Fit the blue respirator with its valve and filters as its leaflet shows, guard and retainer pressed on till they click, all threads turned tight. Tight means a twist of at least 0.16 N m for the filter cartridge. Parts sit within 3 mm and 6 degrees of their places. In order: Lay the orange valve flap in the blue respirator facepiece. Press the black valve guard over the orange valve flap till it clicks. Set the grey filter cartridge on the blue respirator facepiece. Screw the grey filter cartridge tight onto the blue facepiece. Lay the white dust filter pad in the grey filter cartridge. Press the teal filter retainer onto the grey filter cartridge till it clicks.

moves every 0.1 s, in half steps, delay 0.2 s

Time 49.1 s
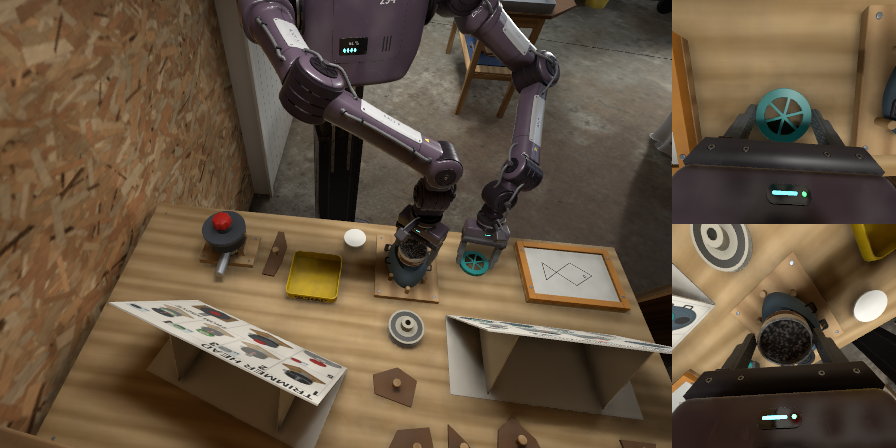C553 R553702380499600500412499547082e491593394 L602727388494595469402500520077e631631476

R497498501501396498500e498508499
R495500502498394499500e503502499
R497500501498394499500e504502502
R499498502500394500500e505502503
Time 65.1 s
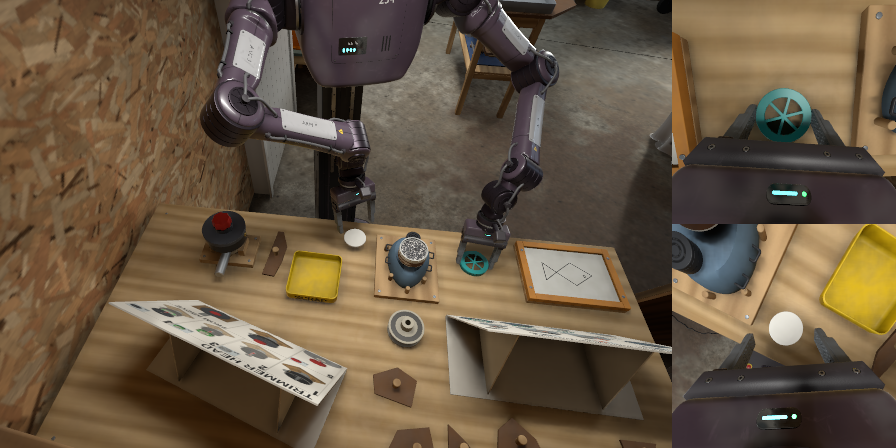C553 R518711409513596474411500455086e455606389 L602727388494595469402500520077e631632476

hold
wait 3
R500500500
hold
hold
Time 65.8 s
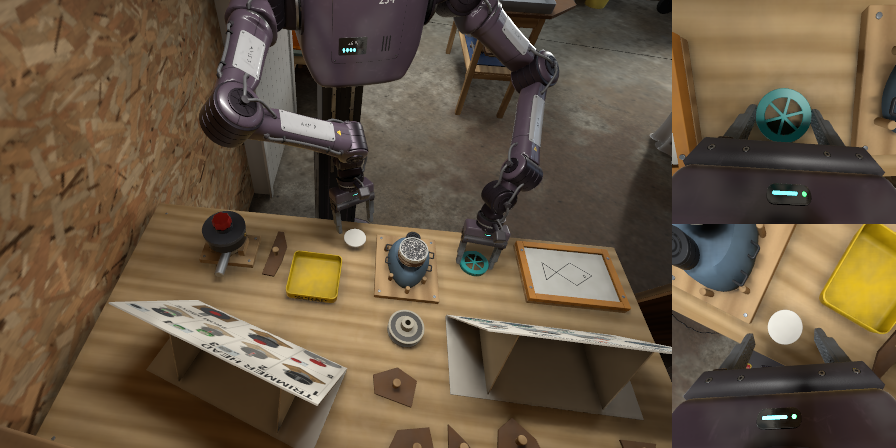C553 R518712409513596474410500456086e455606389 L602727388494595469402500520077e631632476

hold
R499510497
R501524494500498500496
R502534492
R503538490500500500492
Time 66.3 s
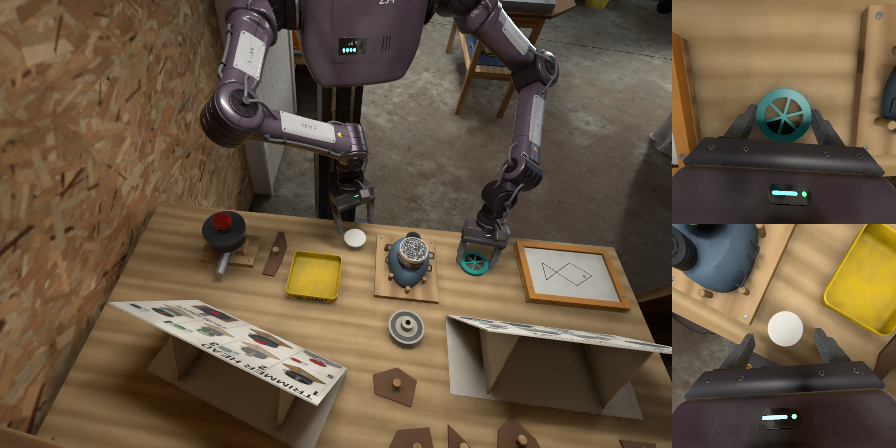C553 R518714408513596474411500455086e455607389 L602727388494595469402500520077e631632476

R503534490
R501524494
R501512498
hold
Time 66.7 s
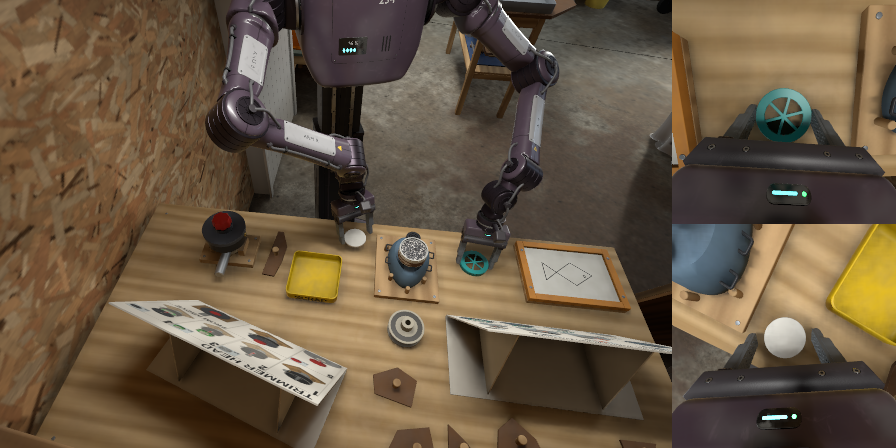C553 R519721406513596474411500455078e456610390 L602727388494595469402500520077e631632476

hold
R497498501500500500480
hold
hold
hold
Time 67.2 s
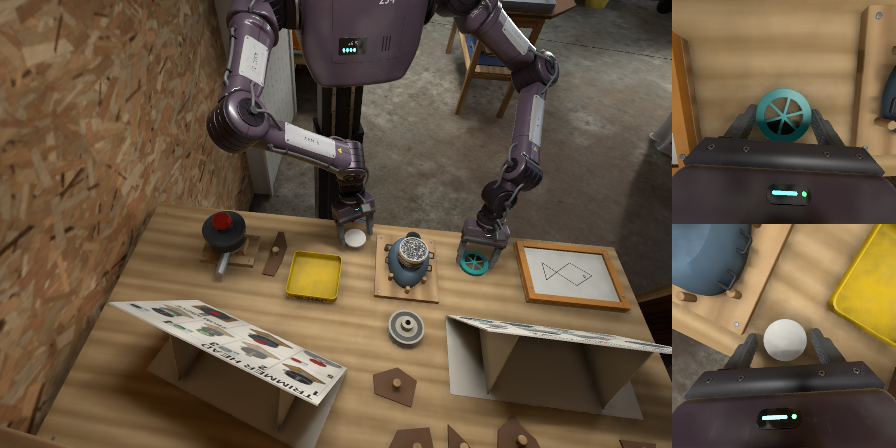C553 R519722405513596474411500455078e456611390 L602727388494595469402500520077e631632476

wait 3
R499500502500500500495
hold
hold
R499492502
R499482502
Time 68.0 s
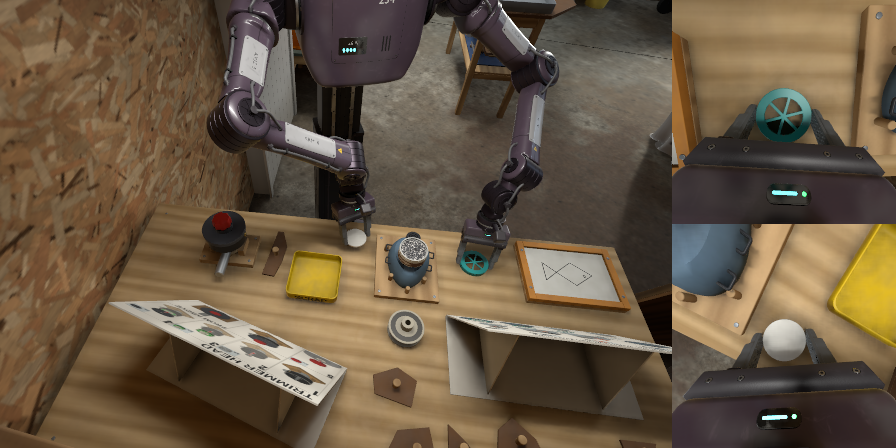C553 R519722405513596474411500455062e457611390 L602727388494595469402500520077e631632476

R500468500500496500500
R502456496500494500500
R505440494500490500500
R512426490500484500500
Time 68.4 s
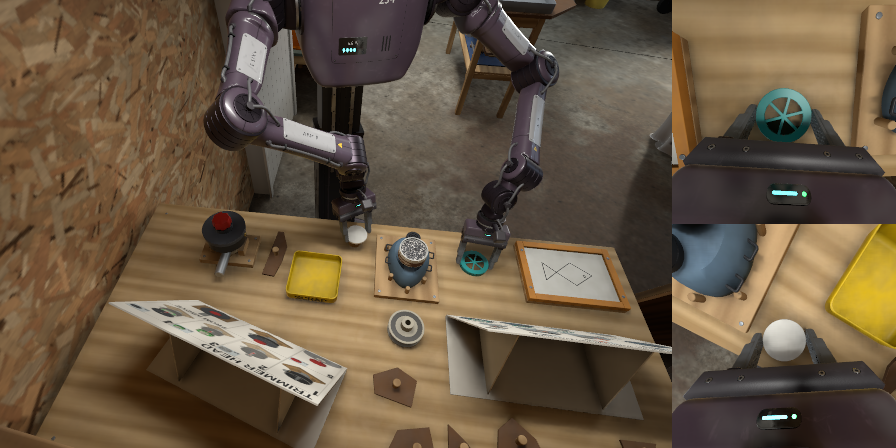C553 R520717405514596474412500453062e456609390 L602727388494595469402500520077e631632476

R522420484500476500500
R530420477500472500500
R540430471500470500500
R548442464500468500500
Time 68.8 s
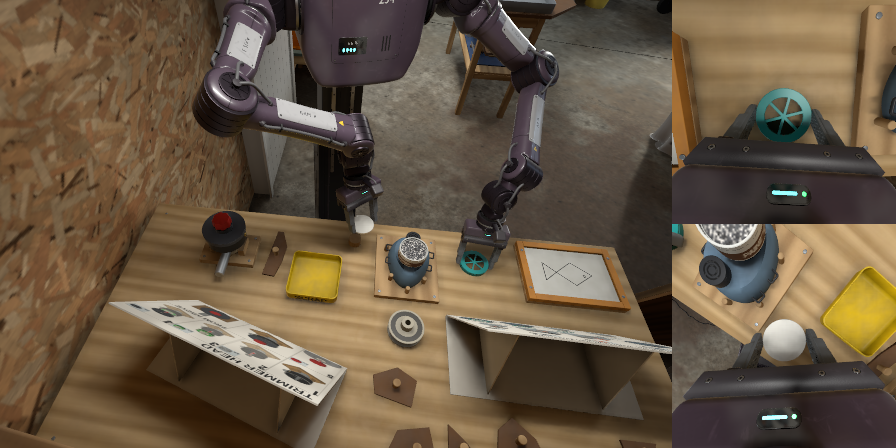C553 R525699401518596477421500439062e453596388 L602727388494595469402500520077e631632476

R556458457500468500500e521462495
R558474453500470500500
R553488458499474497500
R544498467499480497500
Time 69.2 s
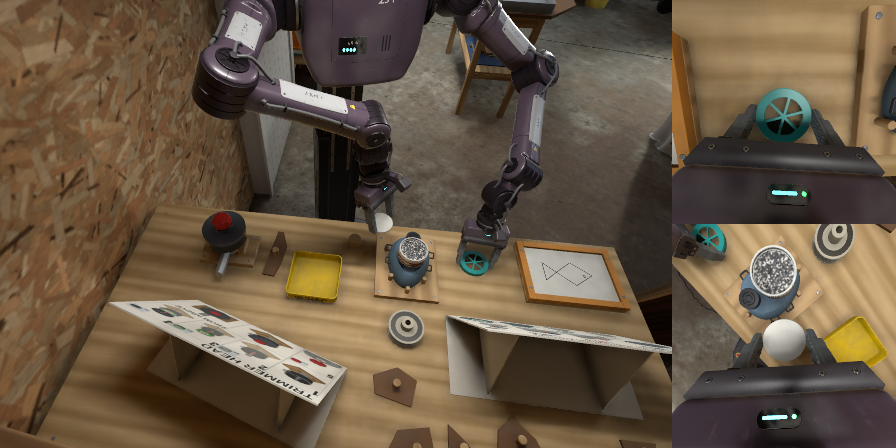C553 R537689392522596482438500422062e457588387 L602727388494595469402500520077e631631476

R530502477500486500500
R519504485500490500500
R508502493
R500500500
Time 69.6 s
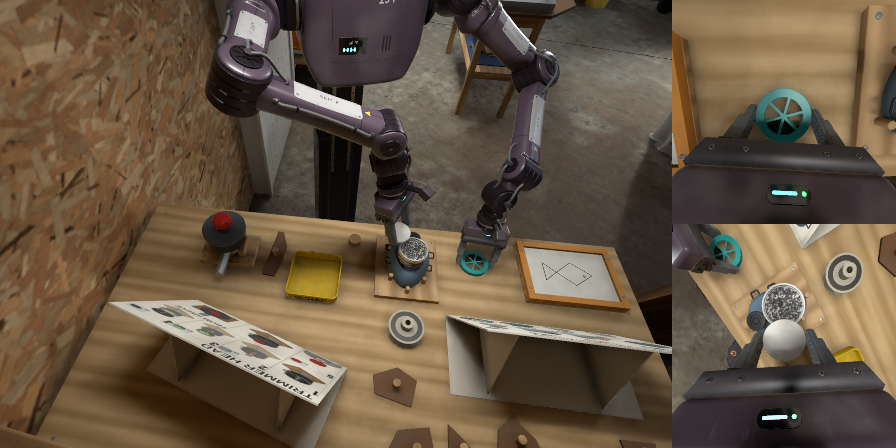C553 R544689386525596485447500415062e461588387 L602727388494595469402500520077e631631476

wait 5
R496500503
hold
hold
R497498501
R500498500
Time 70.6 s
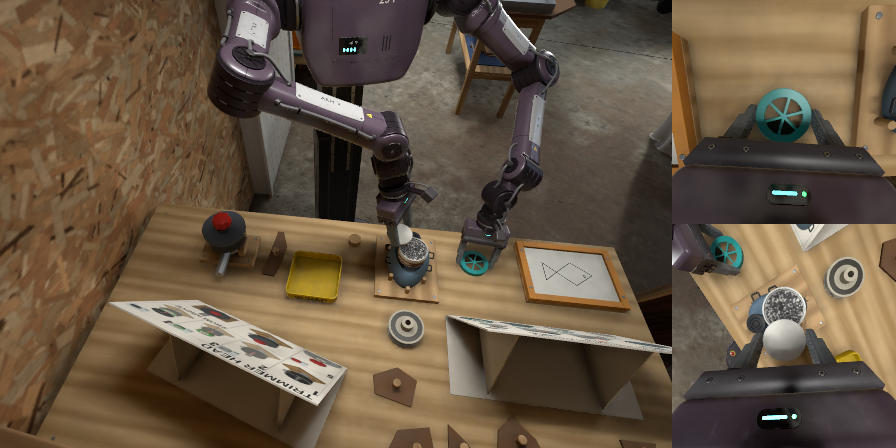C553 R545690386525596485448500414062e462588387 L602727388494595469402500520077e631631476

R508500493
R518504487
R527508482
R531510480
R526510484
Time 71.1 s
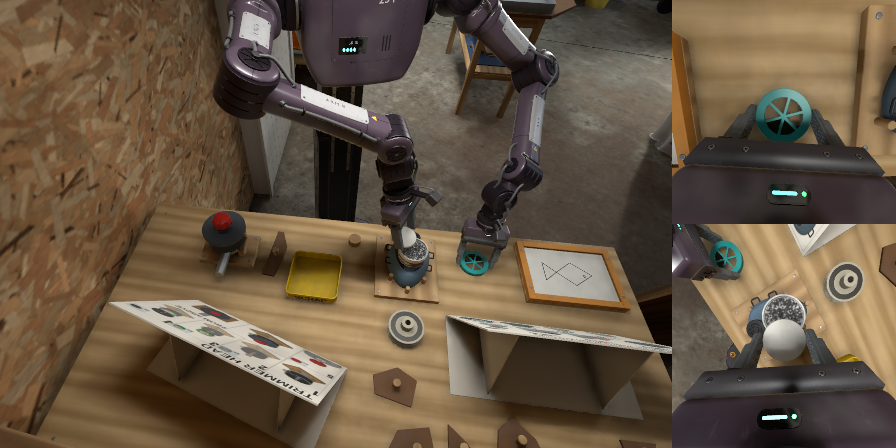C553 R549691383525596485448500414062e466589387 L602727388494595469402500520077e631631476

R520510488
R511510492
R504510497
R500508500
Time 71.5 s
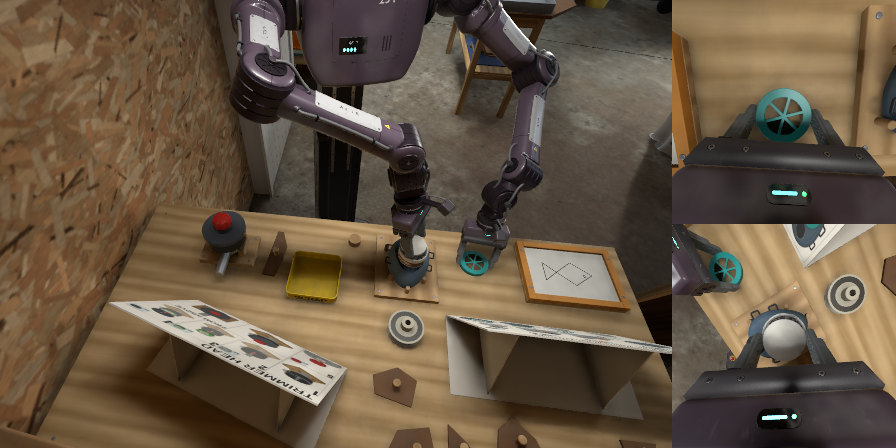C553 R554694380525596485448500414062e471592388 L602727388494595469402500520077e631631476

R497506501
R496506503
R497506501
hold
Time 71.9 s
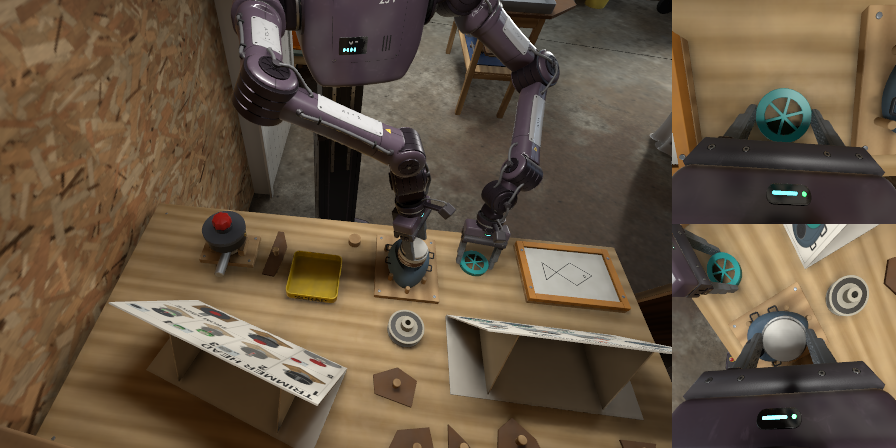C553 R554695379525596485448500414062e471593388 L602727388494595469402500520077e631631476

hold
R498498504
hold
hold
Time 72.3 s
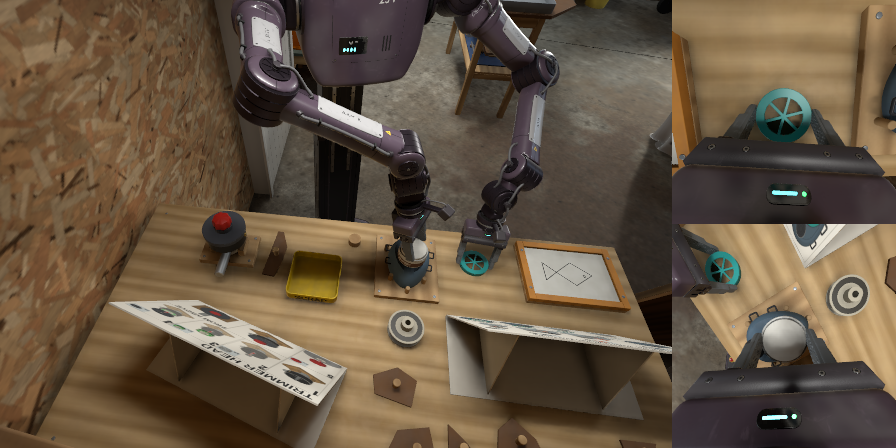C553 R554696379525596485448500414062e471593388 L602727388494595469402500520077e631631476

hold
R497498501500500500514
hold
hold
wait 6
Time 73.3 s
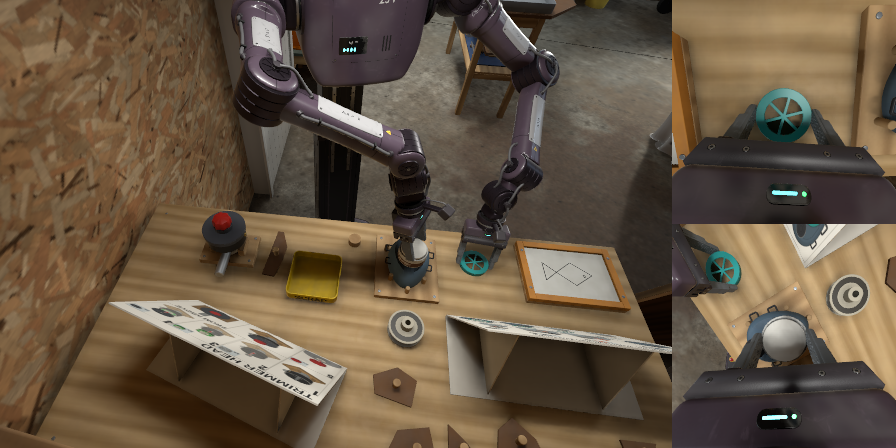C553 R554696379525596485448500414063e471593388 L602727388494595469402500520077e631631476

hold
R496496503 L499496502
R496488503 L499490502
R492478503 L497474501
R484468505 L493458501500502500500
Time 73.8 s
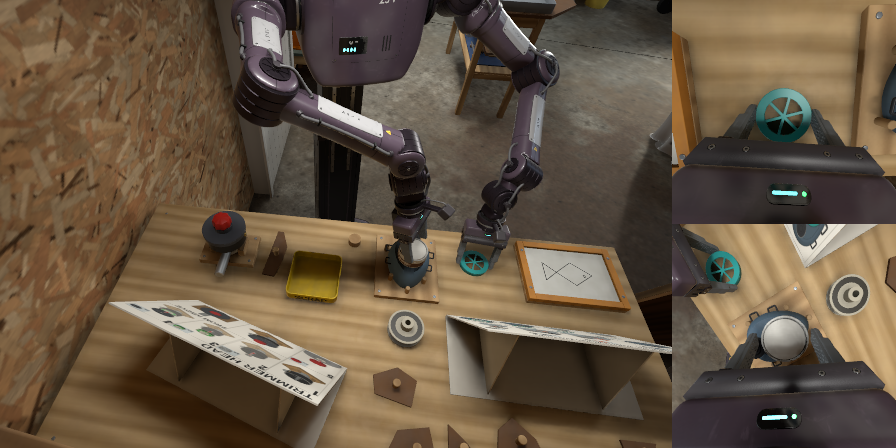C553 R554696380525596485448500414076e471592388 L602727388494595469402500520077e631631476

R470460510 L487444503500504500500
R456454511 L481430502500506500500
R438456511500504500500 L476418503500508500500
R424462513500508500500e431470503 L465412502500512500500
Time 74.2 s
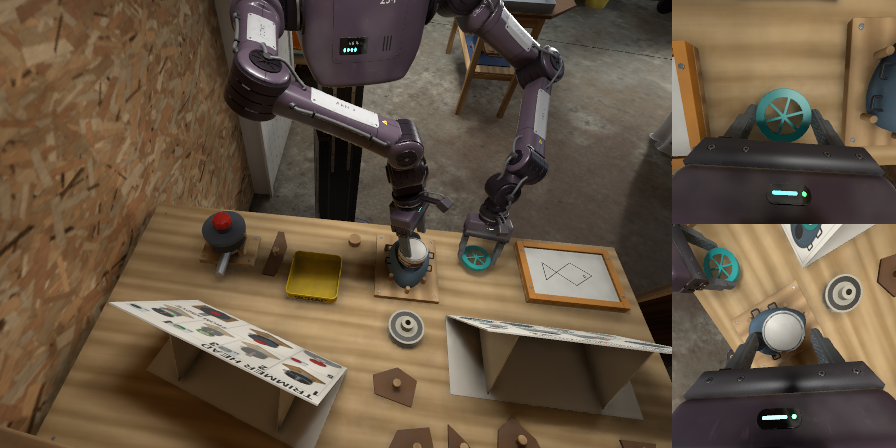C553 R551690380525596485448500414076e467589387 L601719388493595469402500522077e633628477

R410472510498512499500e422474507 L454414501500514500500
R403482504499518497500e412484513 L443422502500516500500
R403490495499522497500 L431432503501516498500
R407498484498526499500 L419450505503516499500
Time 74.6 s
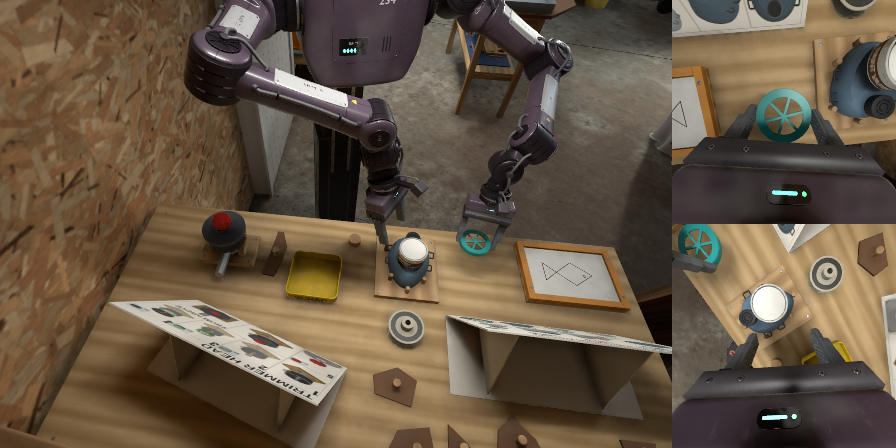C553 R532681383525595482442500418076e445582389 L592698389490595469405500531077e636624474

R422502476498526499500 L412468504502516501500e482504443
R439504473500522500500 L410484505500514500500e485488438
R456504475500518500500 L417494504500512500500e484486440
R473502479498512499500 L430502505500512500500e480498451
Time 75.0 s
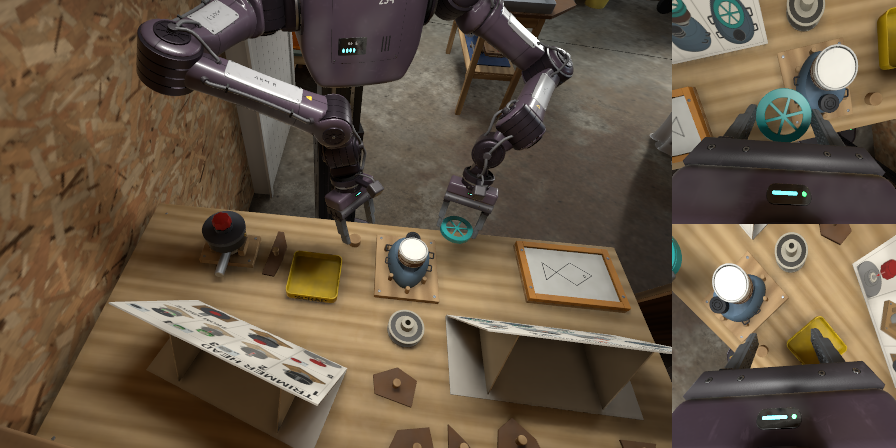C553 R514681378522595477428500431076e430582393 L574689389486595471410500543077e632624463

R486500488498508499500 L447504507499510502500e479508467
R495498497 L463504506
R499498502 L479502502500502500500
L492500503500502500500
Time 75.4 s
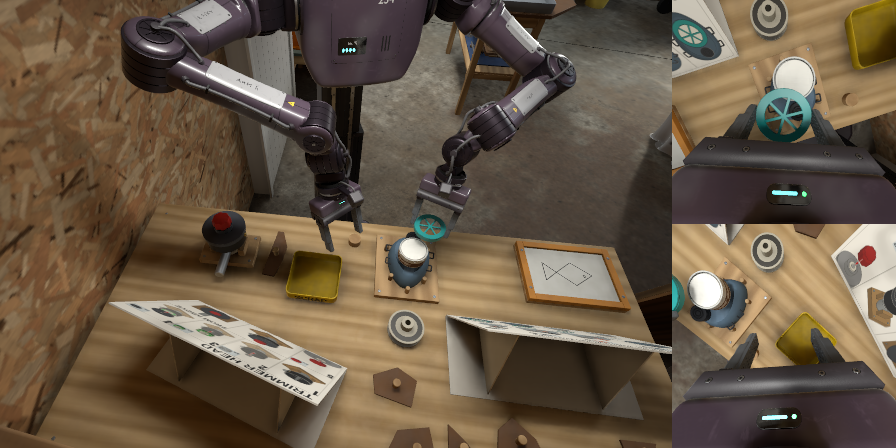C553 R509681374521594475422500437076e427582395 L560689390484595472413500550077e629624455

hold
hold
hold
hold
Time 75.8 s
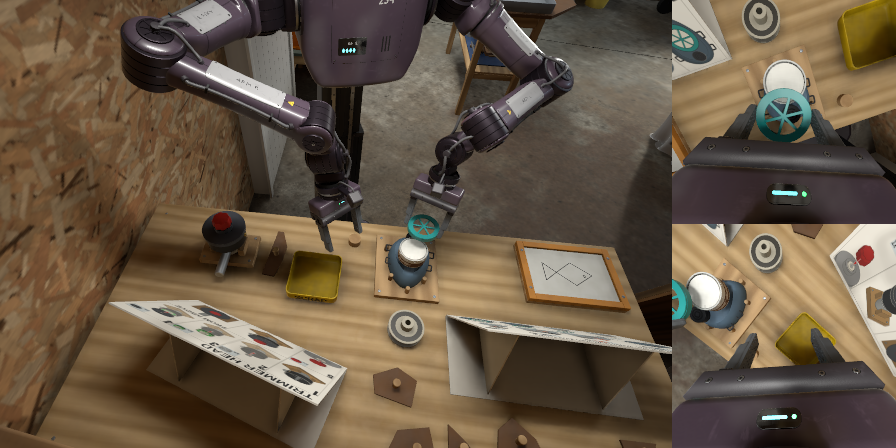C553 R509681374521594474422500437076e427582395 L558690390484595473414500550077e628625454

hold
R501498503
L497498501
R501498503
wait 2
L495502493496500503500
L488506480494500504500
